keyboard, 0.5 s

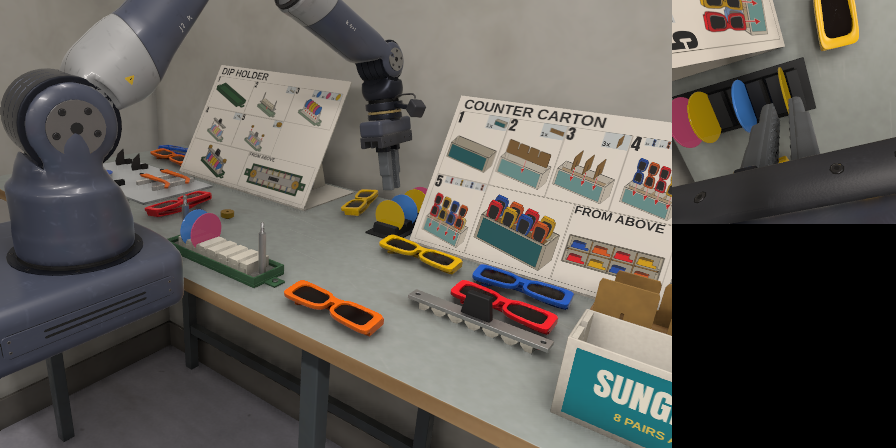R 121 277 978, 17 98 -13, -59 0 -81, 12. Base. Camera 1180, 2 35 94, 100 -5 0

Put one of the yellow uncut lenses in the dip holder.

> f41 s1
